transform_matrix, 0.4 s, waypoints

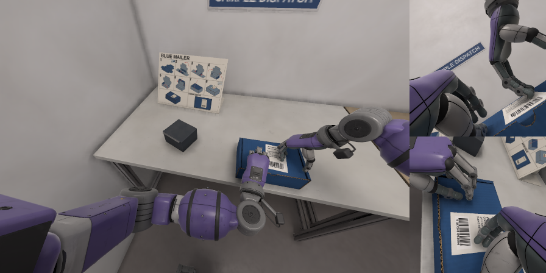R 455 -237 961, -14 -20 -97, 61 76 -24, 61, tips 15 7 125, 21 82 126, 4 85 125, -12 87 122. L 450 -116 955, 79 -10 -61, -60 6 -80, 8, tips 15 -37 124, 24 -60 125, 6 -60 125, -10 -40 66. Base. Head 12 47. Camera 129 18 1382, 67 14 -73, 21 -98 0
right matrix: -0.780 0.609 -0.143 0.455 0.625 0.755 -0.197 -0.237 -0.012 -0.243 -0.970 0.961; gripper: 0.061; thumb: 0.015 0.007 0.125; index: 0.021 0.082 0.126; middle: 0.004 0.085 0.125; ring: -0.012 0.087 0.122
left matrix: -0.120 -0.602 0.790 0.450 -0.993 0.065 -0.102 -0.116 0.010 -0.796 -0.605 0.955; gripper: 0.008; thumb: 0.015 -0.037 0.124; index: 0.024 -0.060 0.125; middle: 0.006 -0.060 0.125; ring: -0.010 -0.040 0.066
base: 0.000 0.000 0.000
head: 0.211 0.822

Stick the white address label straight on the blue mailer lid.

right matrix: -0.778 0.611 -0.146 0.498 0.628 0.751 -0.205 -0.236 -0.016 -0.251 -0.968 0.958; gripper: 0.066; thumb: 0.015 0.007 0.124; index: 0.020 0.090 0.125; middle: 0.004 0.087 0.126
left matrix: -0.122 -0.612 0.781 0.450 -0.993 0.074 -0.096 -0.116 0.001 -0.787 -0.617 0.944; gripper: 0.045; thumb: 0.015 0.000 0.126
